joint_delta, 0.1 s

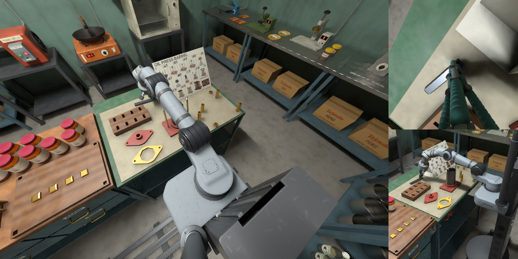R joints 7 -9 69 45 -24 51 6, 835 -27 37, 39 -12 -92, -18 -98 5, 3. Torso joints 725. Base. Camera -4 130 746, 46 -31 -83, -56 -83 0

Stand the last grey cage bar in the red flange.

R488517509501461517578504 B500500500
